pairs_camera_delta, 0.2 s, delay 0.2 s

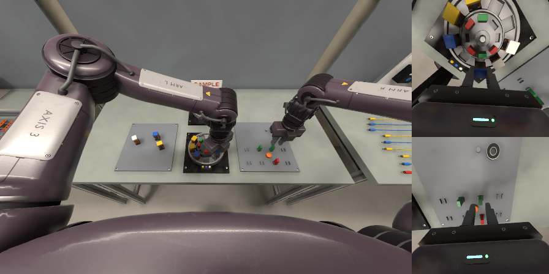R 322 24 633, 1 57 82, 100 0 -1, 23. L 48 66 607, 0 56 83, 77 -53 36, 25. Base. Head 0 55. Camera 610, 0 -56 -83

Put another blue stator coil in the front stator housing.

R: position x=+3 y=+7 z=+11 rotation rx=+0.2 ry=+0.1 rz=+0.0 | L: position x=-1 y=+1 z=+1 grip=-25 | base forward=+0 left=+0 turn_left=+0.0 | head pan=+0.1 tilt=+0.0
